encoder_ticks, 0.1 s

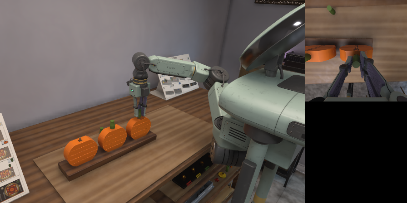R joints 53 115 -72 104 -61 100 60, 659 45 171, 0 0 -100, -3 -100 0, 20. Torso joints 588. Base. Camera -35 686 654, 63 -66 -41, -71 -71 6
2651,3355,1231,3235,1356,3185,2729,20,588,0,0,2048

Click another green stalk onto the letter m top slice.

2651,3353,1230,3238,1354,3182,2730,11,588,0,0,2048
